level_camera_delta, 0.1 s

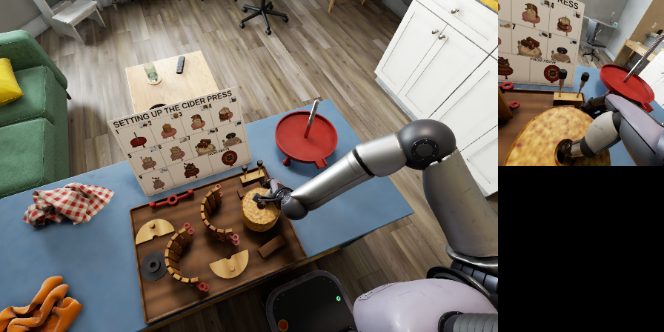R 46 740 310, -47 88 0, 25 13 96, 48, tips 9 7 104, 18 66 105, 3 68 105, -11 67 102. Base. Camera 850, 0 87 49, 100 0 0

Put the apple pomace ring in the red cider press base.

R501474499499500500485t506523497i500490498m500491498r500495499 B500500500
